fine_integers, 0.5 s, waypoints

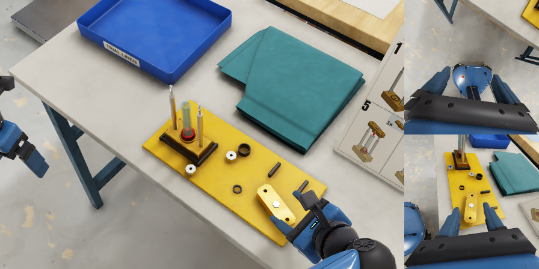R 519 -394 83, 54 56 -63, 83 -46 31, 53. L 443 121 131, 8 -9 -99, -11 -99 9, 94. Base. Camera 108 -373 912, 53 19 -83, 31 -95 -2
51909,-39365,8304,-22217,-15270,-12570,5261,44340,12054,13142,30447,-1611,1254,9400,0,0,0

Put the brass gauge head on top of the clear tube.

52382,-39412,7417,-22837,-10468,-11529,5261,44326,12069,13140,30448,-1612,1256,9400,-15,6,1
